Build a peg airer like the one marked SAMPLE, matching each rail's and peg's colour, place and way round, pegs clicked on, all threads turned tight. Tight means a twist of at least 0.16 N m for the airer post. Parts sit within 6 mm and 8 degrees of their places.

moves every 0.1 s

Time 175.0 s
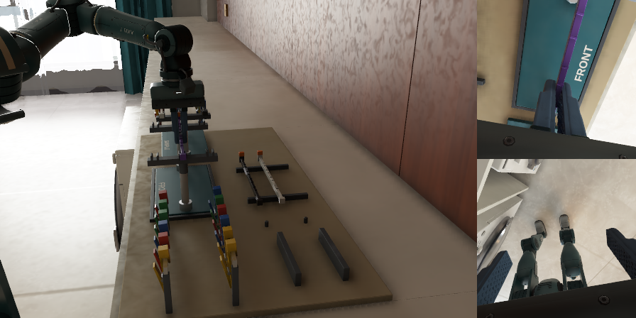C522 R410557333500600500442500419110e348514293 L468587495500600502401500486005e404520531

hold
hold
hold
hold
hold
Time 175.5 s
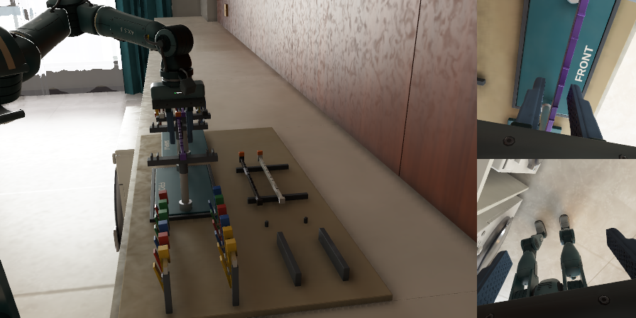C522 R410557333501600500442500419110e348514293 L468587495500600502401500486027e404520531

L501490500
L503480500
L510476501
L519480503
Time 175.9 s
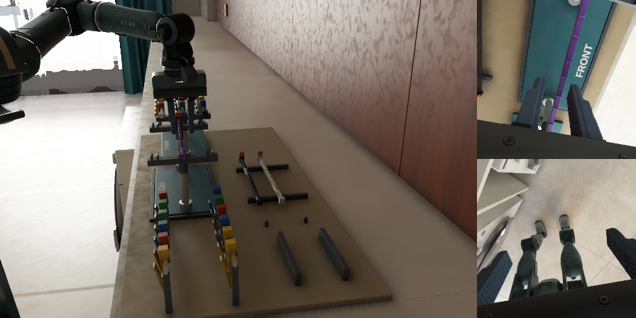C522 R410557333501600500442500419110e348514293 L470580495500600502401500486027e405520531

L532496505
L542514506
L545525506
L545529507
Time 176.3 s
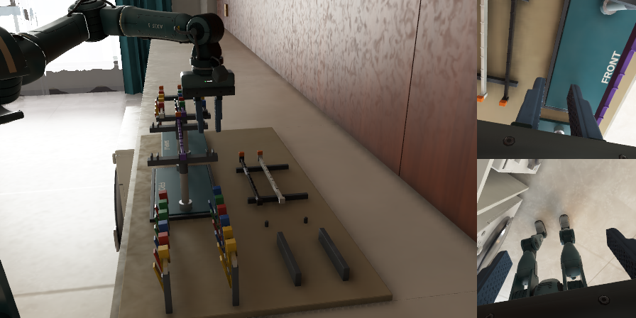C522 R410557333501600500442500419110e348514293 L486583498499600502401499486027e419524529

L544530507
L542532506
L533534504
L521534503
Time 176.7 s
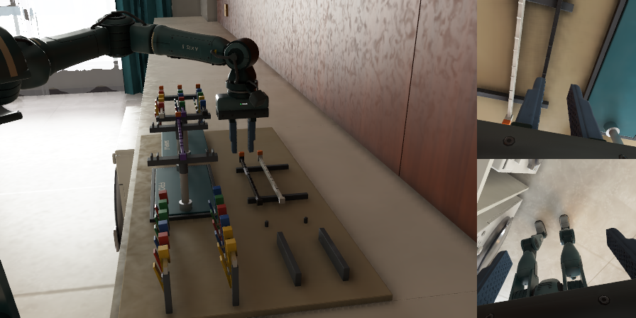C522 R410557333501600500442500419110e347514293 L503597500499600502401499486027e433532523

L511526502
L504516501
L501507500
hold
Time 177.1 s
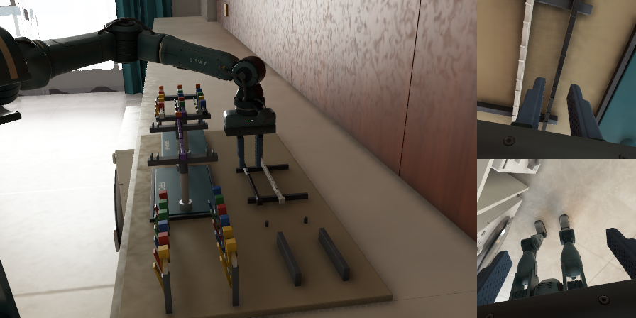C522 R410557333501600500442500419110e347514293 L506605501499600502401500486027e436534521

hold
hold
L500509501
L500517501
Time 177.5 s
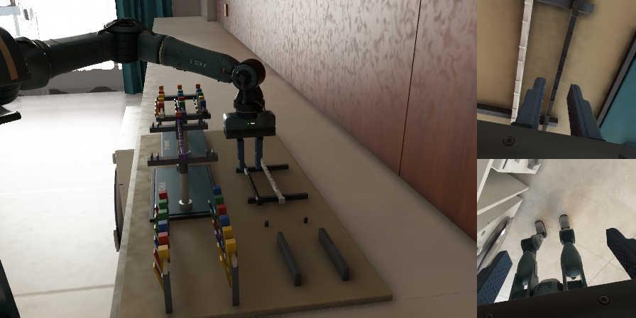C522 R410557333501600500442500419110e348514293 L506607501499600502401500486027e436534521

L500521500
L500520500
L500517500
L500511500
